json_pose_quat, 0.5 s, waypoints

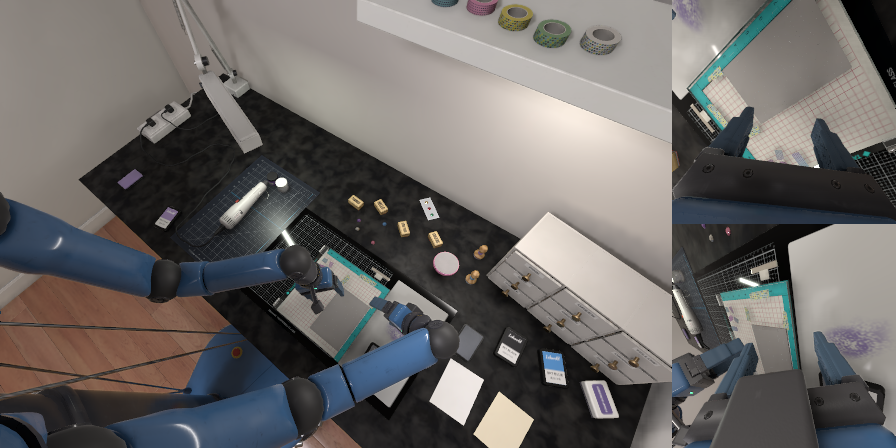R 541 -244 79, -1 63 -78, 15 -77 -62, 76. L 463 -89 63, 14 -21 -97, -77 59 -24, 76. Camera 335 -348 985, 29 39 -88, 73 -68 -6
{"right": {"position": [0.541, -0.244, 0.079], "rotation": [0.332, -0.940, -0.071, -0.020], "gripper": 0.076}, "left": {"position": [0.463, -0.089, 0.063], "rotation": [0.017, -0.436, 0.891, -0.125], "gripper": 0.076}}

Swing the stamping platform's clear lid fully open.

{"right": {"position": [0.529, -0.215, 0.070], "rotation": [0.373, -0.925, -0.072, 0.030]}, "left": {"position": [0.471, -0.008, 0.060], "rotation": [0.104, -0.291, 0.949, -0.066]}}
